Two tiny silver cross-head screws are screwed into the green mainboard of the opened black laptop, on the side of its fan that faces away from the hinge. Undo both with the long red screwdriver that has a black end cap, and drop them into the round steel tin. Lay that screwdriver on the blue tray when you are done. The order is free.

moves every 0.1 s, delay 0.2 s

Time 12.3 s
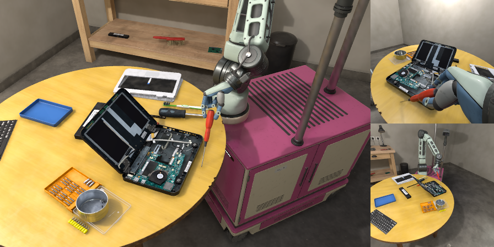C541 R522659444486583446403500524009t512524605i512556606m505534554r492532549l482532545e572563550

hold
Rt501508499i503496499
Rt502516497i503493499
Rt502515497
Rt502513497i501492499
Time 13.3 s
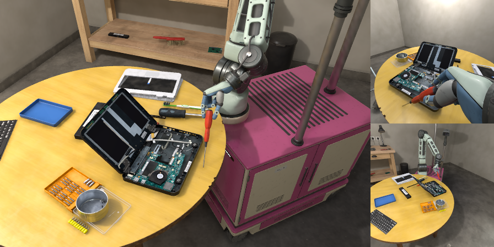C541 R521658443486581443403500524006t512527605i514557607m505534554r492532549l482532545e573563550

Rt503520493i502493499
Rt503521492i502494500
hold
Rt502514495i501487498
Rt502510496i500484497
hold
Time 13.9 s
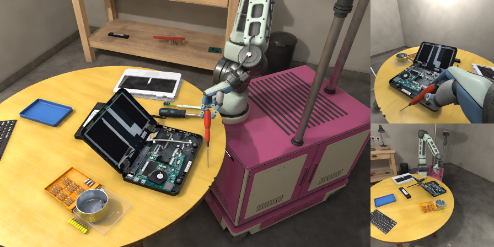C541 R521658443486581443403500524002t513534604i516563608m505534554r492532549l482532545e573563550

Rt503511496
hold
hold
R501493498502500500500
R501486496503499501500
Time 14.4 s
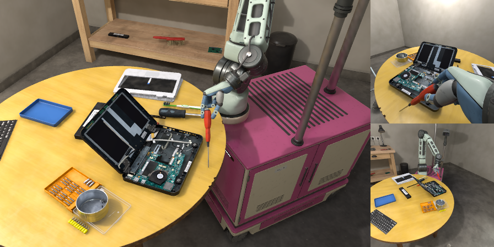C541 R521658443486581443403500524003t513532604i516561608m505534554r492532549l482532545e573563550

R500478494505498501500
R500472492507498501500
R500470490507498501500
R500471490507498501500
R500477493505499501500
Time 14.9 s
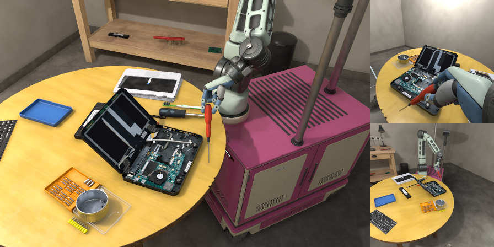C541 R521649441486585449402497522003t513532604i516561608m505534554r492532549l482532545e572563552

R500485496503499500500
R501492498502499500500
hold
hold
hold
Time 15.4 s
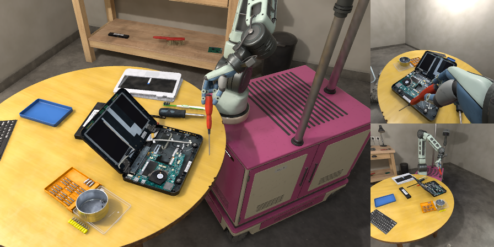C541 R521639438487589456402495519003t513532604i516561608m505534554r492532549l482532545e571563552

R500500499
R499499496501500500500
R497499490503499500500
R494499483506498501500
R491499477508497501500e487495469
R488500473510496501500e485496464
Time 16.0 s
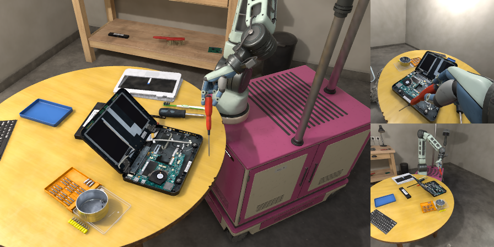C541 R520639436487590458402495518003t513532604i516561608m505534554r492532549l482532545e569562549

R484501470511496501500e478497460
R481501468512496502500e471498458
R480500470512496502500
R478499473512496502500
R478498476511496502500e459505469
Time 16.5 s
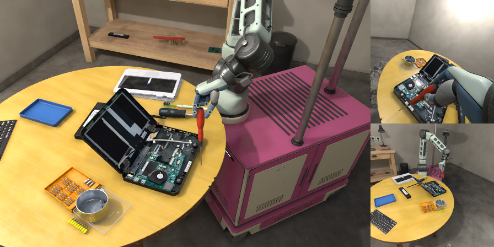C541 R513640421487596475401489510003t513532604i516561608m505534554r492532549l482532545e558560529

R478497481510497502500e459506474
R477497485508499501500e461507479
R483497488507499501500e469507484
R485497493505499502500e475506488
R491497496503499501500
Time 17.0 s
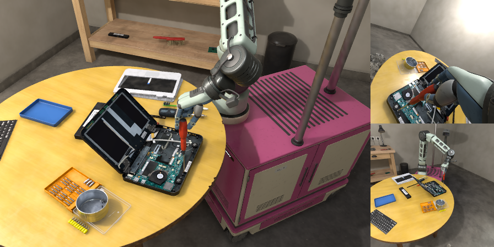C541 R501640410485599494401486502003t513532604i516561608m505534554r492532549l482532545e537563513

R496498498
hold
R501499501
hold
hold
hold
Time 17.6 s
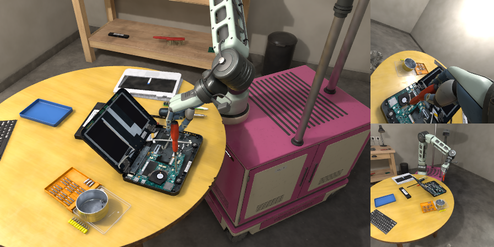C541 R496639407484599499401484500003t513532604i516561608m505534554r492532549l482532545e530565510

R499500501501495501500
R498502502501489501500
R497504504501478500500
R496505504502470500500
R496505504502468501500
R496505504501471501500
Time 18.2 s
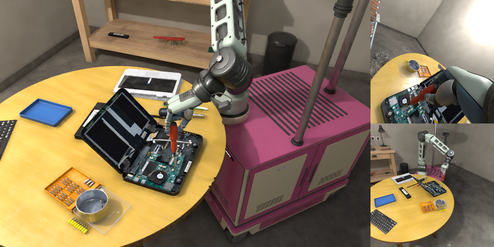C541 R495640408484599498403484483003t513532604i516561608m505534554r492532549l482532545e534563514

R498504504501478501500
R499503502500485501500
R499501501500491500500
R500500501500495500500
hold
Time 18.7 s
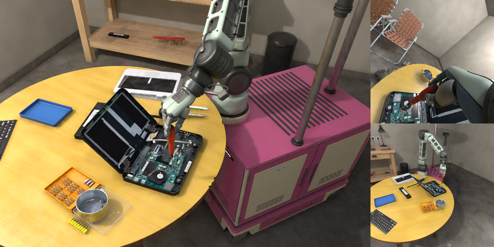C541 R493643409485599493422484440003t513532604i516561608m505534554r492532549l482532545e547561523

hold
hold
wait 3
R501500500
R501502500
R502502500
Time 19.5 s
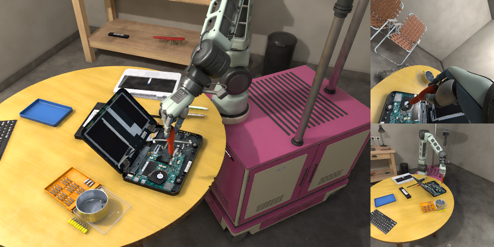C541 R493644409485599493424484437003t513532604i516561608m505534554r492532549l482532545e548561523

R502502500
hold
hold
hold
R501500500
hold
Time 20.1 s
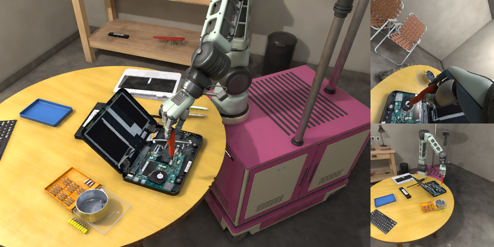C541 R493645409485599493424484437003t513532604i516561608m505534554r492532549l482532545e547561523

R501501501
R501501501
R501501500
R501502500
hold
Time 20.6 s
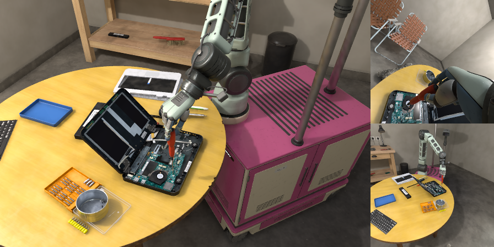C541 R493646409485599493424484437003t513532604i516561608m505534554r492532549l482532545e546561522

R501499501
hold
R500499500
hold
hold
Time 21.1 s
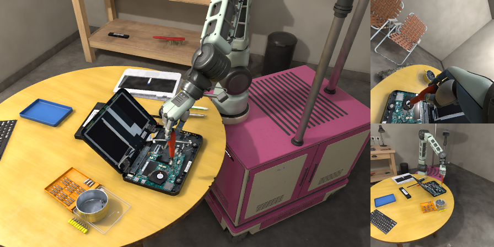C541 R493646409485599493424484437003t513532604i516561608m505534554r492532549l482532545e546561522

hold
hold
R501499501
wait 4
R501498500
R501497501
hold
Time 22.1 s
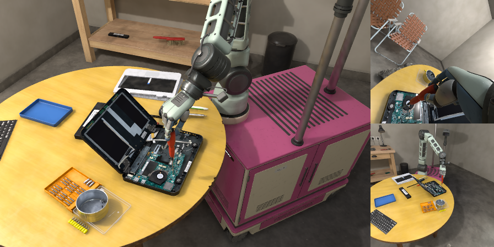C541 R493646409485599493424484437003t513532604i516561608m505534554r492532549l482532545e546561522

hold
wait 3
R501500500
R501501500
hold
hold
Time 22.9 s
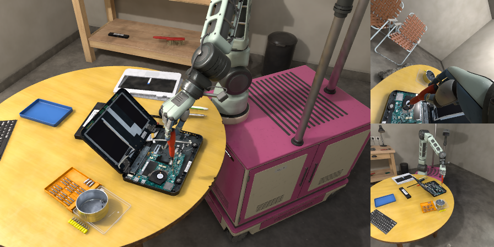C541 R493646409485599493424484437003t513532604i516561608m505534554r492532549l482532545e546561522

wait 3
R500500501
hold
R501500501500498500500
R501500500500495500500
R500500501500490500500
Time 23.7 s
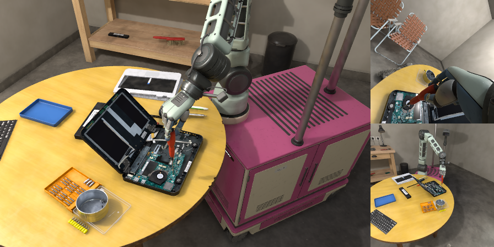C541 R493646409485599493424484436003t513532604i516561608m505534554r492532549l482532545e546561522

R499501502500483500500
R499501502500478499500
R495499502498480497500
R488501506498485495500
R490505509501485492500
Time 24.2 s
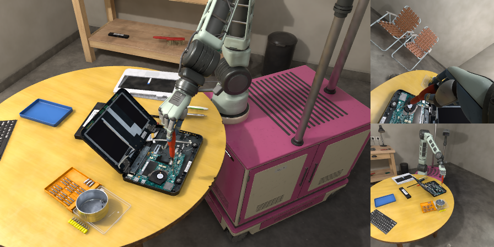C541 R493646410489599489444485418003t513532604i516562608m505534554r492532549l482532545e550560524

R502503503500480488500
R510495492495469491500
R504497492496453508500
R497501497496449516500
R497502500498459509500
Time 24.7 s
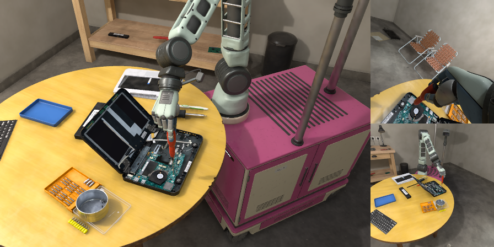C541 R492646410506599485482486403003t513533604i516562608m505534554r492532549l482532545e544561524

R498500499499466503500
R498500499500469500500
R498500499500470500500
R499501498500470500500
R500501498500470500500
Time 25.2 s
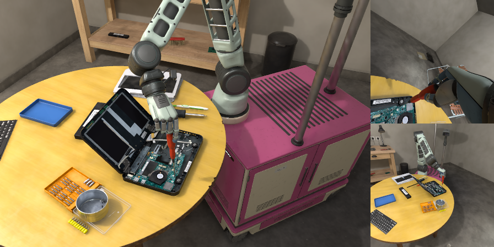C541 R490647409505599485552484416003t514533604i516562608m505534554r492532549l482532545e521565522

R499501499500472500500
R500500499500475500500
R500500498500480500500
R501501498501487500500
R501500500501493500500
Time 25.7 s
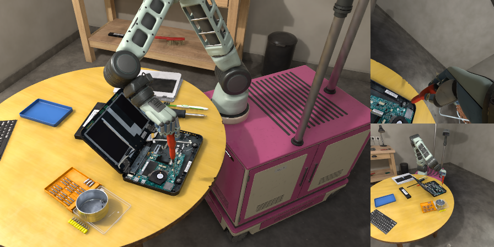C541 R490647408512599488587484453003t514533604i516562608m505534554r492532549l482532545e501574515

hold
hold
hold
R502497500
R502493500
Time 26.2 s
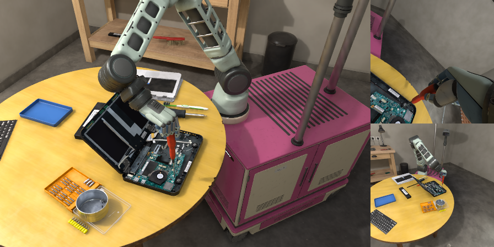C541 R490647408513599490591484462003t514533604i516562608m505534554r492532549l482532545e496577513

R502489500
R501488501
R501492501500502500500
R501495501500504500500
R501497501499509500500
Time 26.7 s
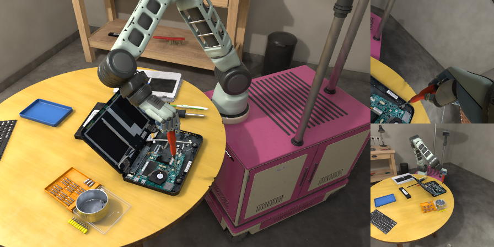C541 R490644408513599490591484461003t514533604i516562608m505534554r492532549l482532545e498576513

R501498502499512500500
R501499502500510500500
R501499501500506500500
hold
hold
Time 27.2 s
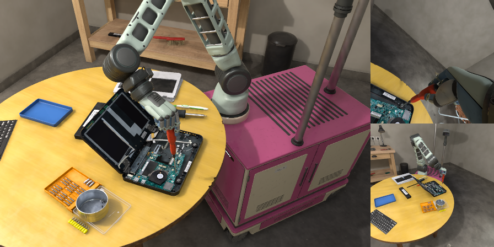C541 R490643408512599488584484448003t514533604i516562608m505534554r492532549l482532545e503573516

hold
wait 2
R502499501500506501500
R503499502500513502500
R503499502501521502500
R503499502502526502500
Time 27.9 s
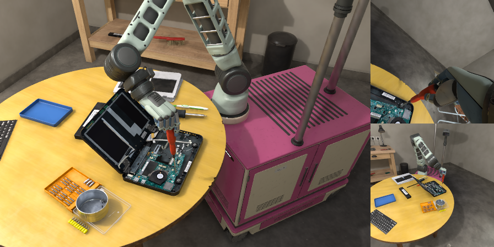C541 R490643409511599487581484443003t514533604i516562608m505534554r492532549l482532545e505572517

R504498501502524503500
R503498500501518502500
R502499500500511501500
R501499501500505501500
hold
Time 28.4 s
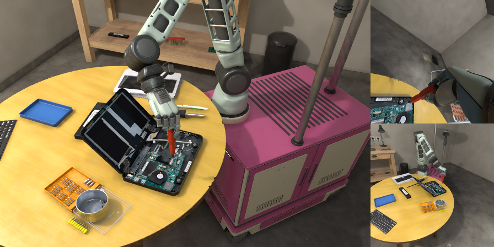C541 R491643409502599487553489416003t514533604i516562608m505534554r492532549l482532545e522565521

R501499500
hold
hold
hold
R501499501500505500500
R501499501500512500500
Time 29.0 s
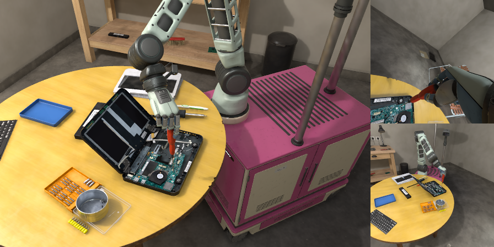C541 R491643409500599487550489414003t514533604i516562608m505534554r492532549l482532545e524564521

R503499502501522500500
R504499502501530500500
R504498501500532500500
R503498501500529501500
R503499500500522501500
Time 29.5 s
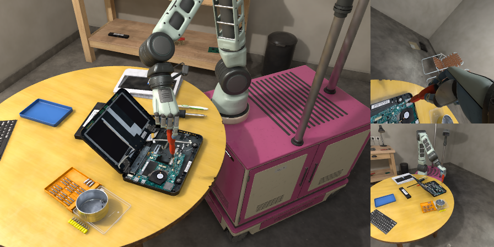C541 R492643410497599489522490403003t514533604i516562608m505534554r492532549l482532545e535562523

R502499500499516500500
R501499501500509500500
R501499501500505500500
hold
hold
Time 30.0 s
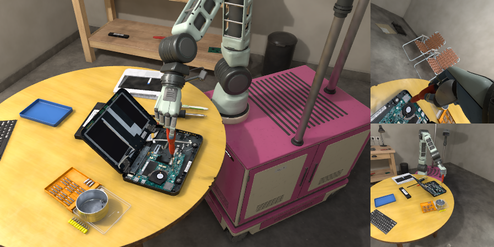C541 R492643410493599491484490402003t514533604i516562608m505534554r492532549l482532545e546561524

hold
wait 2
R502499500501506500500
R502499500501512500500
R503499500500517500500
R502499500500519500500
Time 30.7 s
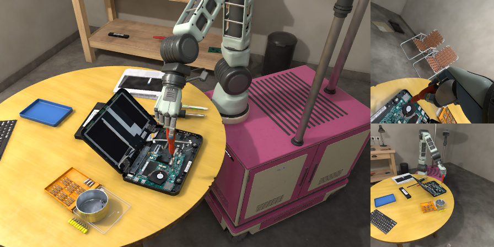C541 R492643410493599491479490403003t514533604i516562608m505534554r492532549l482532545e547561524

R503499500500520500500
R502499500500521500500
R502499500500523501500
R502499499500525501500
R502498499499526500500
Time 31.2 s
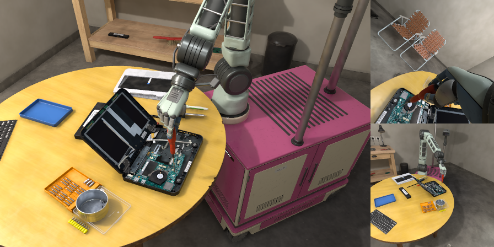C541 R493643410490599495447491415003t514533604i516562608m505534554r492532549l482532545e549560524

R502498498499531500500
R501498498500537500500
R502499497500542500500
R502499497500544500500e457513464
R502500497500542500500
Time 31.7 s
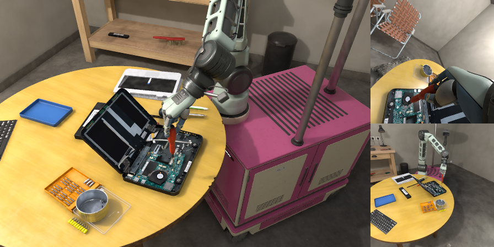C541 R494643409489599501411490456003t514533604i516562608m505534554r492532549l482532545e540562519

R501500498500538500500
R502500499501531500500
R501500499501524500500
R501500499500517500500
R501499500500509500500
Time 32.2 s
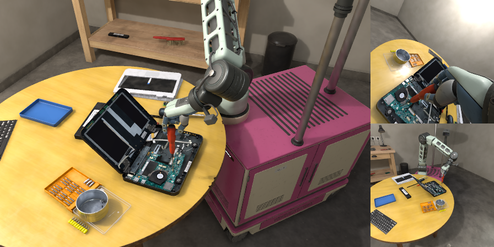C541 R494643408491599508404490525003t514533604i516562608m505534554r492532549l482532545e524569500

R500499501500504500500
R500499501
hold
hold
hold
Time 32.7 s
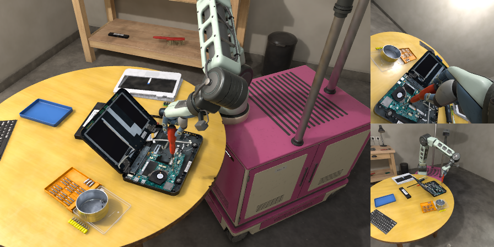C541 R494643407493599509410489542003t514533604i516562608m505534554r492532549l482532545e522571495

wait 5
R501498502500498500500
R501498502500494500500
R501499502500489500500
R501499501500485500500
R502498501500487500500e503495512
R501499501500492500500
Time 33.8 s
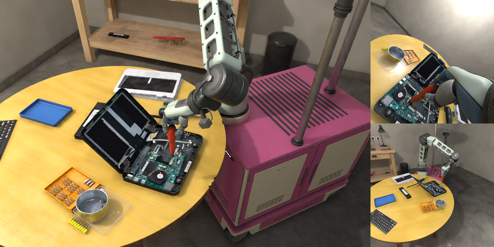C541 R494643408492599508405490531003t514533604i516562608m505534554r492532549l482532545e523570498

R500499501500496500500
hold
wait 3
R501500500
R501502500
R501503500
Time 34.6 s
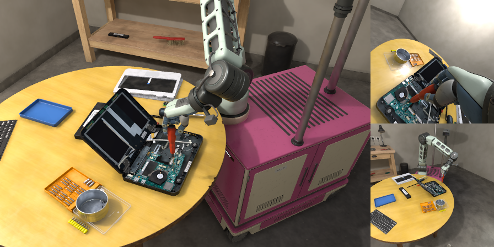C541 R494643408491599508403490520003t514533604i516562608m505534554r492532549l482532545e524568502

R501503500
R501503500
R500502500
hold
hold
